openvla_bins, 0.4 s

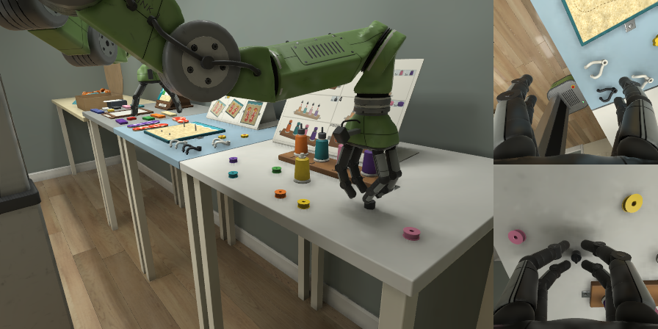R 226 50 620, 4 95 32, -59 -23 77, 16, tips 19 -16 146, 18 16 147, -18 16 147, -18 -16 147. L -302 -183 1096, 5 95 32, 99 -9 12, 126, tips 18 74 147, 18 -74 147, -18 -74 147, -18 74 147. Base. Camera 297, -5 -95 -32

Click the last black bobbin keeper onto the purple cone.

128 134 131 128 128 128 30 128 128 128 128 127 128 128 126 128 128 129 128 128 128 128 128 128 128 255 128 128 128 128 128 128 128 128 128 128 128 128 128 128 128
